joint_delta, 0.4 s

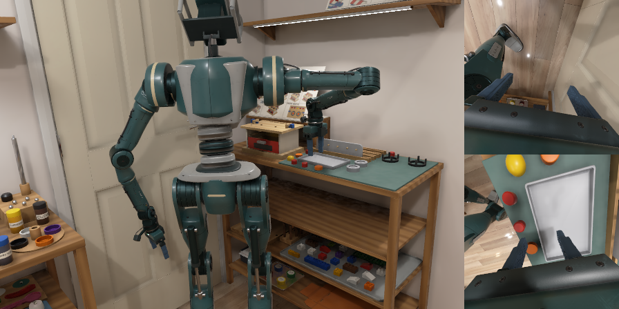R joints 98 96 -126 130 -110 70 -7, 268 -388 931, 0 -1 -100, 71 -70 1, 59. L joints -10 35 -54 53 -131 11 148, 130 328 514, 14 -14 -98, 72 70 0, 110. Torso joints 490. Base. Camera -1325 -215 1387, 95 12 -28, 11 -99 -6

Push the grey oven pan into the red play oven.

R489499491498487480507500 B500500500
